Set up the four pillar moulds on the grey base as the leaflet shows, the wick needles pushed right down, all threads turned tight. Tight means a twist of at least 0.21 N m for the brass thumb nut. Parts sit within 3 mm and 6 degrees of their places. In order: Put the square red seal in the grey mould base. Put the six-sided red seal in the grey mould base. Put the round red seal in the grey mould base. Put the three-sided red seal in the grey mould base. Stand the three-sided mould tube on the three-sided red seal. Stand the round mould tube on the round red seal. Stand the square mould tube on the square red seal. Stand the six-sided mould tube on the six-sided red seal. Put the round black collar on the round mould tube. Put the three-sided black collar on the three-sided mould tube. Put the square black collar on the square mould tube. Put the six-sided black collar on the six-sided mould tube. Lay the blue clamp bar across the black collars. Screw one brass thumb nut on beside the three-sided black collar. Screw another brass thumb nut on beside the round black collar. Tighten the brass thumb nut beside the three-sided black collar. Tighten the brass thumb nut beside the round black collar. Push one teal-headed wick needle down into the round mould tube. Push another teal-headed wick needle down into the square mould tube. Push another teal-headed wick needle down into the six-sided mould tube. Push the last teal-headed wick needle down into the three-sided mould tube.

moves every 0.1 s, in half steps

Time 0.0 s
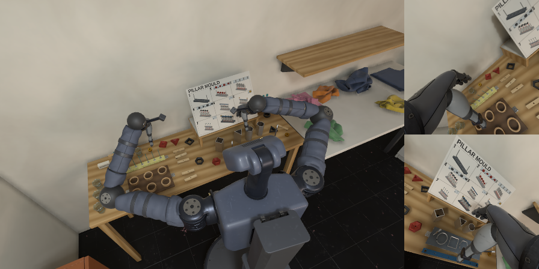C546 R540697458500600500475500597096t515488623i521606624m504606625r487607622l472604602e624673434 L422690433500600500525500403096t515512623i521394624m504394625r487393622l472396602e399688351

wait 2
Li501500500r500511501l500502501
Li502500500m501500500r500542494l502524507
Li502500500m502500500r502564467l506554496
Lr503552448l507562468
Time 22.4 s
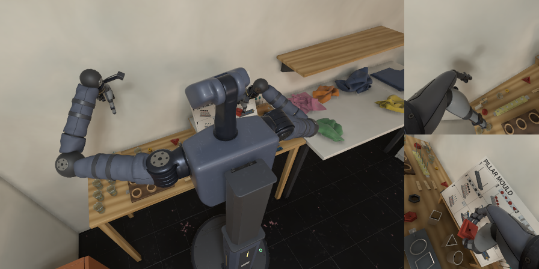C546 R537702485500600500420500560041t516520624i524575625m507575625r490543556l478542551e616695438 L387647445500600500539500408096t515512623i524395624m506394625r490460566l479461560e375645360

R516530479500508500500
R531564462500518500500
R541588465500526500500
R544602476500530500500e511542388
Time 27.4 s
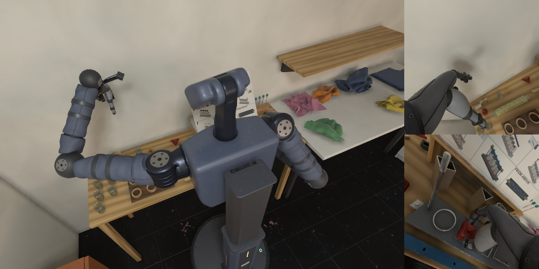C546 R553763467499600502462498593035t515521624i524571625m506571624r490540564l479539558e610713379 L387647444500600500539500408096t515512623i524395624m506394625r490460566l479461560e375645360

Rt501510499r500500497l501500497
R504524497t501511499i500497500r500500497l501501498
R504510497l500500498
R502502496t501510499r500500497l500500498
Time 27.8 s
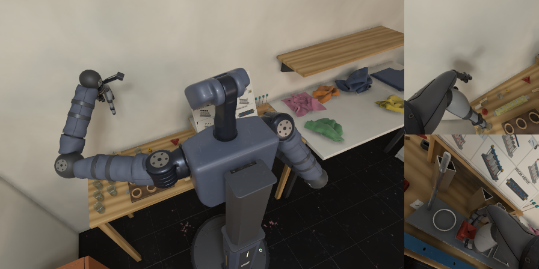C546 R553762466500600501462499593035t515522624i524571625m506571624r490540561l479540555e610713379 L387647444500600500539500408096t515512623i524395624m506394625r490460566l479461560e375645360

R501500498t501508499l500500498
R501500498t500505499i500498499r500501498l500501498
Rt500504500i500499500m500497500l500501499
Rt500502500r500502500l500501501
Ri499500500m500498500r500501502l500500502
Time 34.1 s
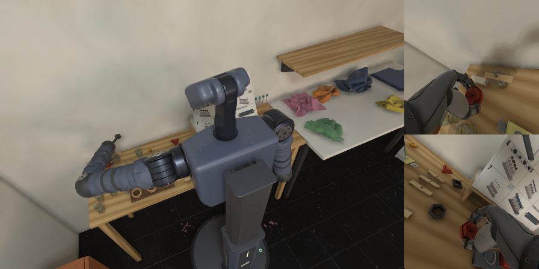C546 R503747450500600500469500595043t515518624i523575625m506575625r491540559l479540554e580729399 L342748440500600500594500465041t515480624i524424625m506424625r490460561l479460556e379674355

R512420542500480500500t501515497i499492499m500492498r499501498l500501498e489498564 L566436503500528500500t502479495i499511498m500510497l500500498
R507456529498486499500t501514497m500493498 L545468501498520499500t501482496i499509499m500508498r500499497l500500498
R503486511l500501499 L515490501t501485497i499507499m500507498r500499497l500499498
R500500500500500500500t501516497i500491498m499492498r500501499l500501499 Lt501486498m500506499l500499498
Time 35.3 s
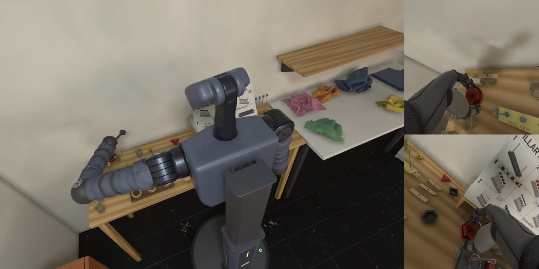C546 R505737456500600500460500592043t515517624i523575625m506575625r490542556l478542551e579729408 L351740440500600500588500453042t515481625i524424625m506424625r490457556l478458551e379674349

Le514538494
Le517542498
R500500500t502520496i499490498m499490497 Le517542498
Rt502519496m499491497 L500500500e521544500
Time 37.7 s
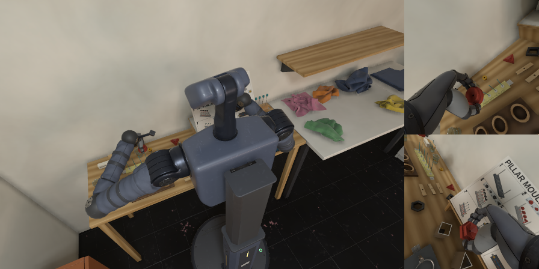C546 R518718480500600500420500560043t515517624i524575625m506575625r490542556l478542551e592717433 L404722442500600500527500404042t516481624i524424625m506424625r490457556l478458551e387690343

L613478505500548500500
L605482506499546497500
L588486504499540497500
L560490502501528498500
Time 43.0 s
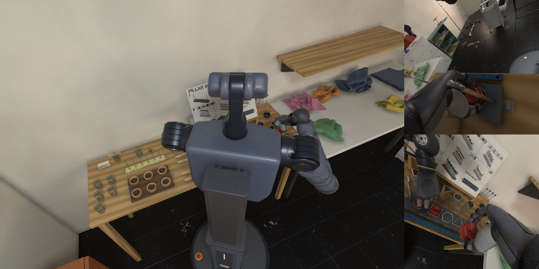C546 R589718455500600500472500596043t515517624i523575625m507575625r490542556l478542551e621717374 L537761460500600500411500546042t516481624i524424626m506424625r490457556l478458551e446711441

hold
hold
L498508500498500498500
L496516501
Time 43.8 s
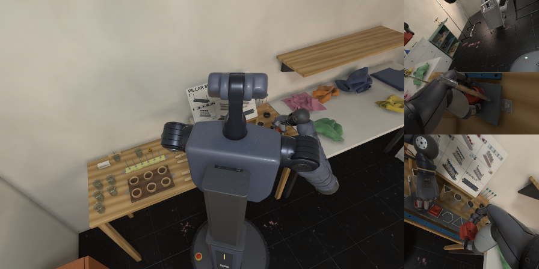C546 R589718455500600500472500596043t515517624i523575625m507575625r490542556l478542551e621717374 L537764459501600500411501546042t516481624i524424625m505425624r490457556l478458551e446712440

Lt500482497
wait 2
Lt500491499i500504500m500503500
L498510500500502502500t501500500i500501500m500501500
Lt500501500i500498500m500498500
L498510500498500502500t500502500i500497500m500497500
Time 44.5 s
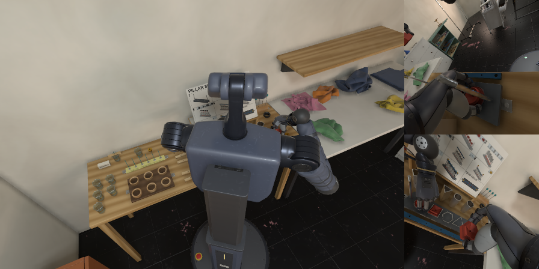C546 R589718455500600500472500596043t515517624i523575625m507575625r490542556l478542551e621717374 L537764459501600500412501547044t517483625i524424626m505425624r490457556l478458551e446712440

L498506500t500503500i500496500m500495501
L498500500
L500490500i500497500
L502482500502500502500i500499500m500496501
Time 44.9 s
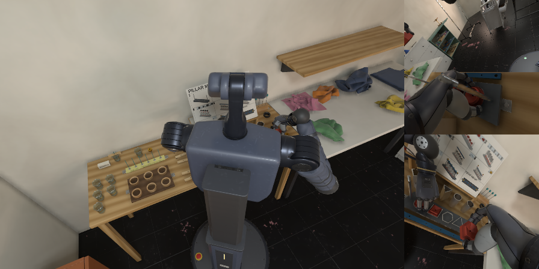C546 R589718455500600500472500596043t515517624i523575625m507575625r490542556l478542551e621717374 L537764459501600499411501547050t516485625i524420626m505420625r490457556l478458551e446712440

L502486500t499501500m500499500r500502502l500501502
L500494498m501501500r500501504l500501503
Lm501501500r500502507l501503504
Ll501501505
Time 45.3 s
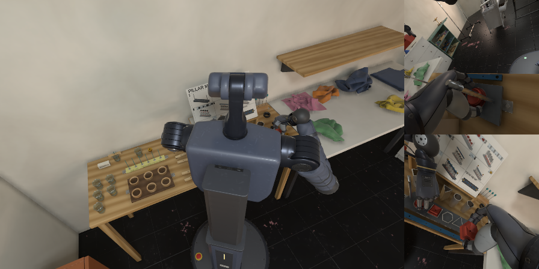C546 R589718455500600500472500596043t515517624i523575625m507575625r490542556l478542551e621717374 L537762459500600500411500546052t516486625i524419626m506420625r490459560l478460554e446711440

Lt499496500i500504500m500503501r500501506l501501506
Lt499495500i500505500m500504501
Li500505500m500505500
Li500502500m500502500
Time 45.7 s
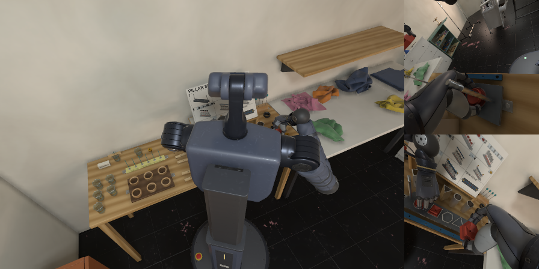C546 R589718455500600500472500596043t515517624i523575625m507575625r490542556l478542551e621717374 L537762459500600500411500546043t515482625i524424626m506424625r490460566l479461560e446711440

L500502500t501489498i499506499m500506498r500500499l500500498
L500510500t500497500i500502500m500502500r500500501l501500500
L500518500t501490498i499506499m500505499r500500498l500500498
L500526500t500501500i500500501m500500501r500500501l500500501
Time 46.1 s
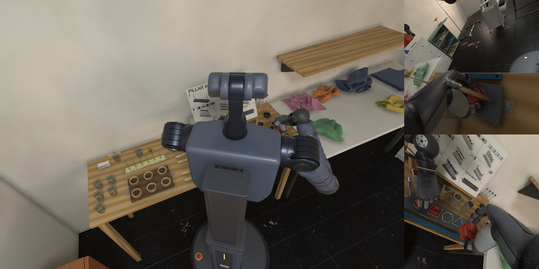C546 R589718455500600500472500596043t515517624i523575625m507575625r490542556l478542551e621717374 L537763459501600500411500547037t515479624i524427625m506427625r490460565l479461558e446711440

L500530500t500502500
L498530500i500499500
L496526501
L498508500t499495500i500504499m500502500
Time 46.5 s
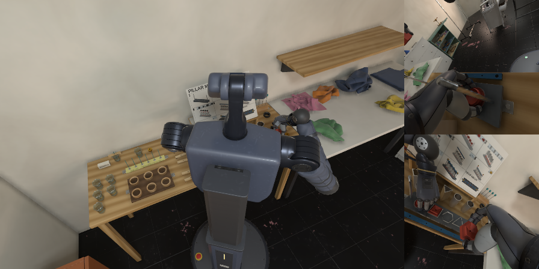C546 R589718455500600500472500596043t515517624i523575625m507575625r490542556l478542551e621717373 L537764459501600500412501547044t516485624i524426625m506426624r490460566l478461560e447712440

L494492501t500488499i499507499m500504500r500500498l501500498
L496488501t500487498m500505499r500500497
Li499509499m500507499l501500497
L500492500t500488498m500508498r500500497
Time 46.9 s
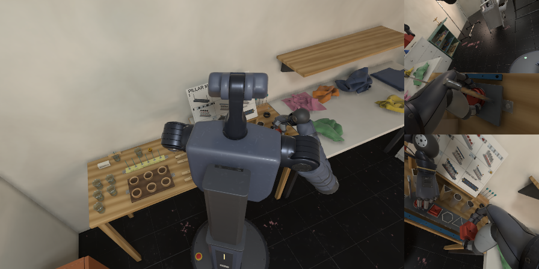C546 R589718455500600500472500596043t515517624i523575625m507575625r490542556l478542551e621717374 L537763459500600500411500546039t516481624i524427626m506427625r490460563l479461557e446712440

Lr500500497l501500497
Rt503521496i500490498m499490497 Lm500506499
Lt500493499i499505499m500504499r500500497l500499498
L498500502t500496500i499504499m500502499l500499498
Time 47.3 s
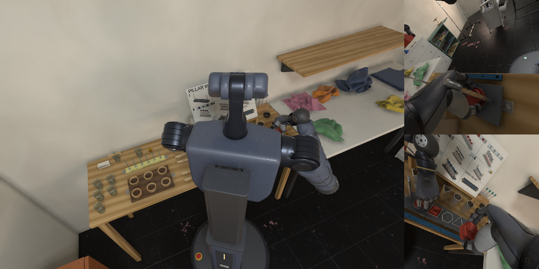C546 R589718455500600500472500596043t516517624i524575625m506575625r490542556l478542551e621717374 L537762459500600500411500546039t516481624i524427626m506427625r490460560l479460554e446711440

L498508502t500498500i500503499m500502499r500499498
L498520500t500499500m500502499l500499500
L498532500i500503500r500499501l500500501
L498540500t499495500i499504500m500504500
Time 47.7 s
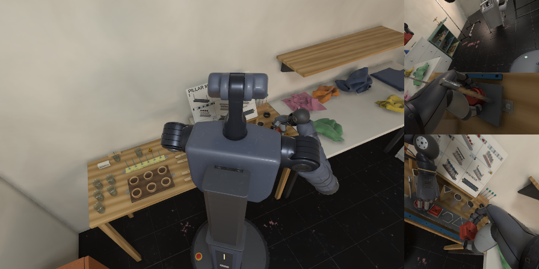C546 R589718455500600500472500596043t516517624i524575625m506575625r490542556l478542551e621717373 L538764459501600501411501546043t517485624i524428625m506427624r490459559l478460554e447712440

L496538501t499491499m500503500
L494530503t499487499i499504500m500502501
Rt500521496 L492512503t499486499
L492492503t499485498i499505499m500503500r500500499
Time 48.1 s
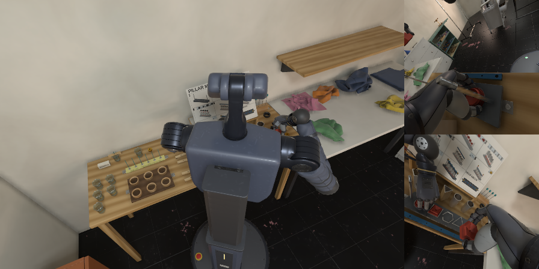C546 R589718455500600500472500596043t515517624i524575625m506575625r490542556l478542551e621717373 L537764459501600500411501546042t516484625i524427626m506427625r490459560l478460554e446712439

L496488503t500486498i499507499m500505499r500499499l500499499
L498488502t500486498r500499498l500499498
L500490500t500488498r500499498
Lt500490499i499507499m500506499r500499498l500499498
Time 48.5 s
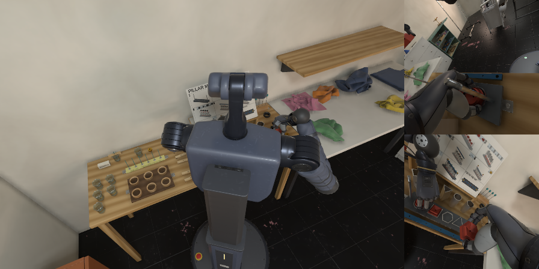C546 R589718455500600500472500596043t515517624i524575625m506575625r490542556l478542551e621717374 L537762460500600500411500546042t515483625i524427626m506426625r490458558l478459553e446712440

Lt501491499i499506499m500505499r499499498
Lt501492499i499505499m500504499
Lt501493499
L500506498r500501501l501501501
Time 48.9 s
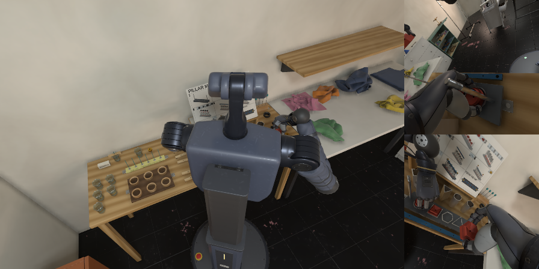C546 R589718455500600500472500596043t515517624i524575625m506575625r490542556l478542551e621717374 L537762460500600500411500546043t516485625i524427626m506427625r489457557l478458551e446711440

L501512496m500504499
Lt501489499i499506499m500505499
Lt501488499m500506499r500499499l500500499
Lt501486499i499507499l500499499
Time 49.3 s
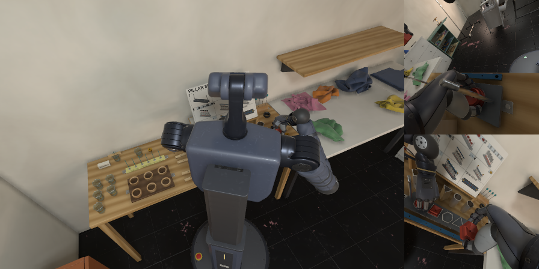C546 R589718455500600500472500596043t515517624i524575625m506575625r490542556l478542551e621717374 L537764459500600500411500547042t516485625i524428625m506427625r490458557l478459552e446712440

hold
Lt501490499i499505499m500504499
Lt500497500i500502500m500501500
Lt500501500i500499500m500499500l500501500
Lt500502500i500498500m500498500
Lt500503500i500496500m500497500
L498492500t500504500i500496500m500496500
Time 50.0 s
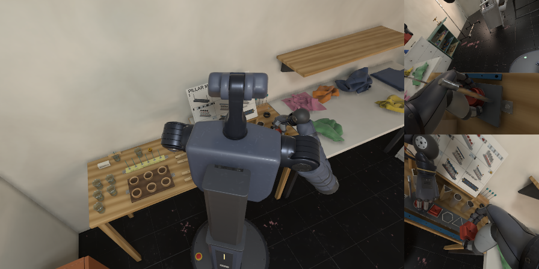C546 R589718455500600500472500596043t515517624i524575625m506575625r490542556l478542551e621717374 L537764459500600500411500547048t516487625i524425626m506425625r490457557l478459551e446712440

L498480500i500493499m500494500r500501502l501501504
L498474502t500500499r500503504l501501503
L496476503t499499499i500497500r500502507l501502504
L496486503l501501504
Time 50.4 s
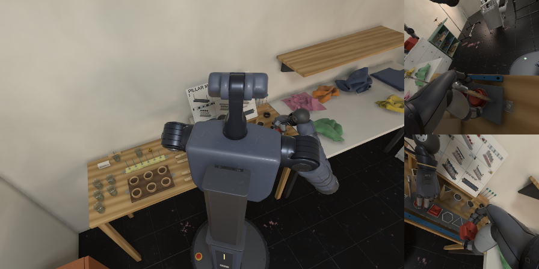C546 R589718455500600500472500596043t515517624i524575625m506575625r490542556l478542551e621717374 L537759459500600500411500546054t515488624i524419625m506419625r490460562l479461555e445711441

Lt499499500r500500504
Lr500500502l500499503
Lr500500502l500500502
Lt500496500i500504500m500504500
L500498500t500488500i500512500m500512500
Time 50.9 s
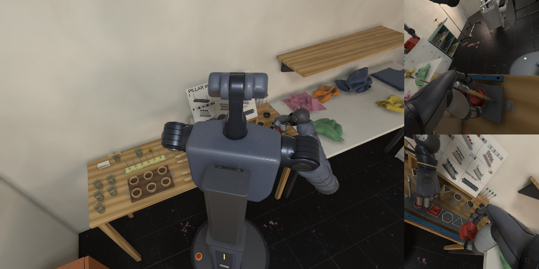C546 R589718455500600500472500596043t515517624i524575625m506575625r490542556l478542551e621717374 L536759460500600500411500546052t515487624i524420626m506420625r490460566l479461559e445711441

Lt500488500i500512500
Lt500489500i500513500m500512500
Lt500490500i500506500m500511500
Lt500491500i500506500m500505500
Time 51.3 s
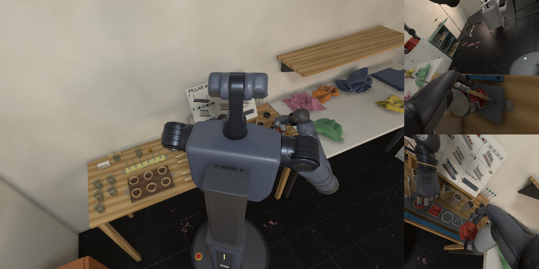C546 R589718455500600500472500596043t515517624i524575625m506575625r490542556l478542551e621717374 L537758460500600500411500546024t515473624i524434626m506435625r490460566l479461559e445710441

Rt502521496m500491498 Lt500497500i500505500m500504500
Lt500499500i500502500m501500500
Lt500495499i499504499m500504499
Lt500498500i500501500m500501500
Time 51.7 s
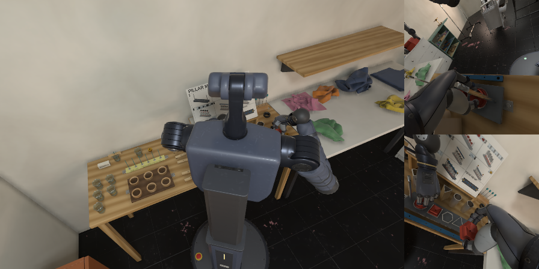C546 R589718455500600500472500596043t515517624i524575625m506575625r490542556l478542551e621717374 L536758460500600500411500546015t515469624i524438626m506438625r490460566l479461559e445710441

Lt500495499i499504499m500502499
Lt500501500i500499500m500499500
Li500499500
L500504500m500499501
L500508500
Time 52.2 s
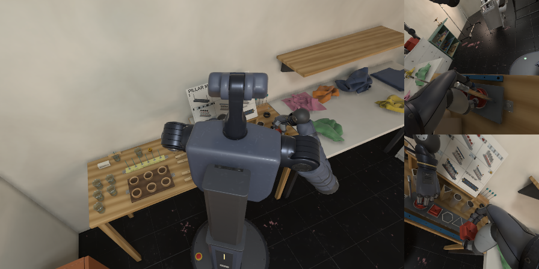C546 R589718455500600500472500596043t515517624i524575625m506575625r490542556l478542551e621717374 L536759460500600500411500546013t515467624i524439625m506439625r490460566l479461559e445710441

L500514500
L500520500
L500526500
L500532498t499501501
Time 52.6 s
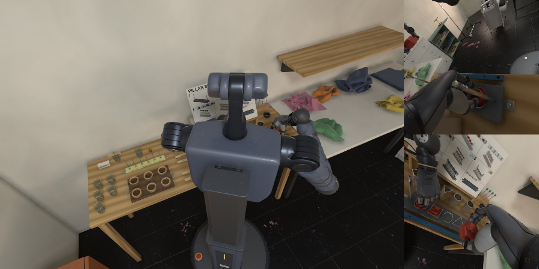C546 R588718455500600500472500596043t515517624i524575625m506575625r490542556l478542551e621717373 L537760460501600501411500546012t516467623i524439625m506439625r490460566l479461559e446711441

L500534498
L498532498t500497499i500502499m500502499r500500499l500500499
L498522498t500493498i499504499m500504498r500500497l501500497
L500508498t500493498
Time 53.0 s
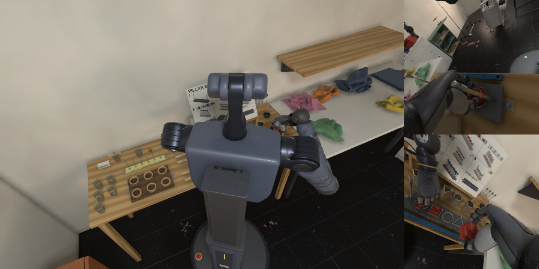C546 R588718455500600500472500596043t515517624i524575625m506575625r490542556l478542551e621717373 L536760460500600502411499546009t516465623i523441624m506441624r490460565l478461558e446711441

L502500498t501491498i499504499m500504499r500500497l501499497
L501494496t501491498i500503499m500503499r500500497l501499497
L501494496t499505502i501496501m500496502r500500502l500500502
Lr500500502l500500502
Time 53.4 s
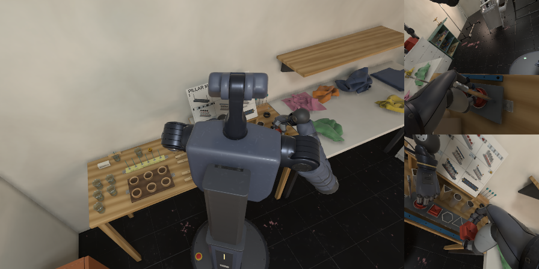C546 R589718455500600500472500596043t515517624i524575625m506575625r490542556l478542551e621717374 L537759460500600500411500547000t516458622i523444624m506444623r490460562l479460555e445711441

Rt503520496 L500498500m500495502
Lr500500502l500500502
Lr500500502
Lr500500502
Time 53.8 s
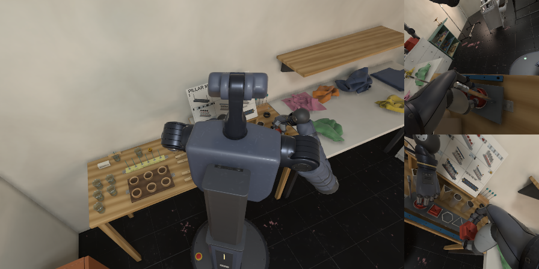C546 R589718455500600500472500596043t516517624i524575625m506575625r490542556l478542551e621717374 L537759460500600500411500546013t515467624i524440625m506440625r490460565l479461559e445711441

R498504502 L500492498t500504500i500495500m500496500l500500501
R484532515500498500500 L496456499500498500500t500512500i500487500m500487500
R468566527500494500500 L492416499500496500500t500520500i500481500m500482500
R455590537500494500500 L479390495500492500500t500519500i500482500m500482500
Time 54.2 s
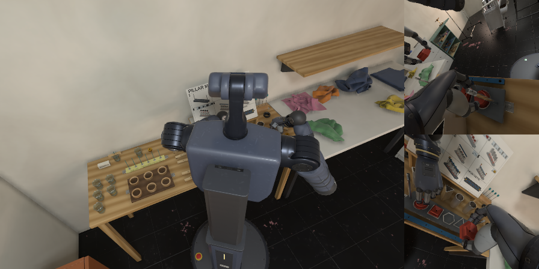C546 R585725458500600500470500595043t516517624i524575625m506575625r490542556l478542551e618719373 L536749459500600500411500545035t515478624i524428625m506428625r490460566l478461560e443708443

R452596542500494500500 L466384487500486500500t500512500
R453592540502492500500 L451396483498478500500
R461578534502494500500 L447416482498476500500m500498500
R479546519 L466452487498484500500
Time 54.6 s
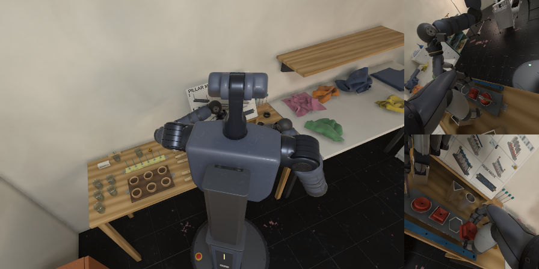C546 R576744467500600500465500594043t516517624i524575625m506575625r490542556l478542551e610723374 L526727456501600500405500532058t515490624i524417625m506417625r490460566l478461560e433702444

R493514507t500521496
R500502500
L502502500500500502500
hold
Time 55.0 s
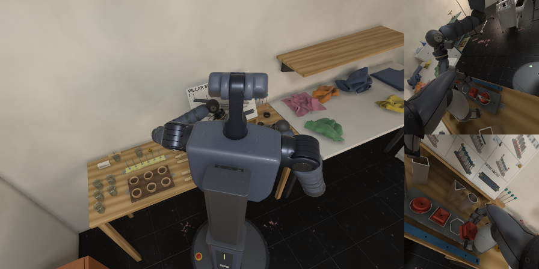C546 R575746468500600500465500594043t515517624i524575625m506575625r490542556l478542551e609723374 L525725456500600500404500529058t515490624i524417625m506417625r490460566l478461560e431701444

R500498500500498500500
hold
R500500500
Rt502520496
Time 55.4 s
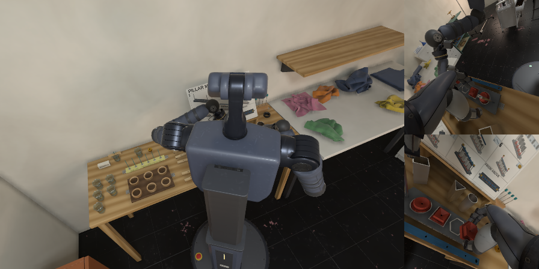C546 R575746468500600500465500594043t515517624i524575625m506575625r490542556l478542551e610723374 L525725456500600500404500529058t515490624i524417625m506417625r490460566l478461560e431701444

Le512520488
L500500500e524540474
L500500500e532546469
Le534544469
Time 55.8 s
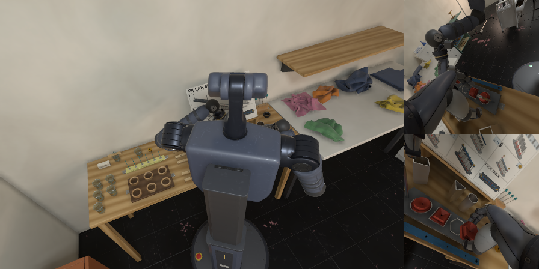C546 R575746468500600500465500594043t515517624i524575625m506575625r490542556l478542551e609723374 L525725456500600500404500529058t515490624i524417625m506417625r490460566l478461560e436708440

Le525530478
hold
hold
R486528512500498500500 L464478489500484500500
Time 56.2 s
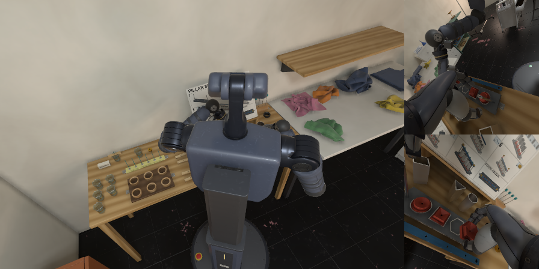C546 R575746468500600500465500594043t515517624i524575625m506575625r490542556l478542551e609723374 L525725456500600500404500529058t515490624i524417625m506417625r490460566l478461560e439711437

R473558524500496500500 L424458481500466500500
R471568525 L395456488500456500500
R476562518502498500500 L383462504500452500500e391464436
R489540508 L380470522500454500500e394456427
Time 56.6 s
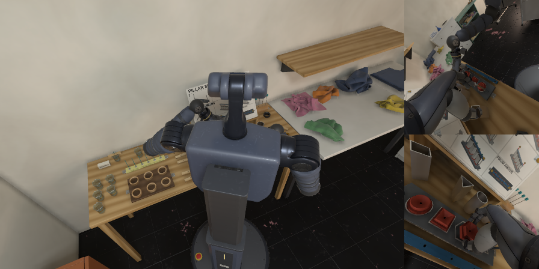C546 R570759472500600500463500593043t515517624i524575625m506575625r490542556l478542551e604725376 L505716454500600501400500499058t515490624i524417625m506417625r490460566l478461560e419706426

R498516502 L382480534498456500500e401448424
R502502500500500500500 L381490542498460500500e415446422
R500500500 L382498550500462502500e438456425
L386504560500466502500e463472441
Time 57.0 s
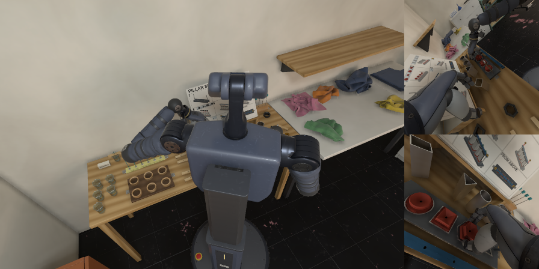C546 R570761473500600500462500593043t515517624i524575625m506575625r490542556l478542551e604725376 L479713463501600500405501469058t515490624i524417625m506417625r490460566l478461560e401695410

L389508570500468502500e479488459
L394516577500470502500
L398526576500470502500
L404542573500472500500
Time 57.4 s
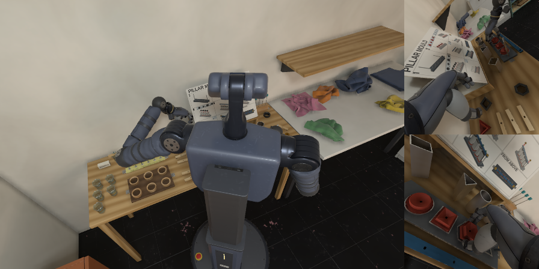C546 R569762473500600500462500593043t515517624i524575625m506575625r490542556l478542551e604725376 L456717478500600500415500448058t515490624i524417625m506417625r490460566l478461560e398694403

L409560569500474500500
L422582559500478502500
L439600548500484502500
L459616535502488502500
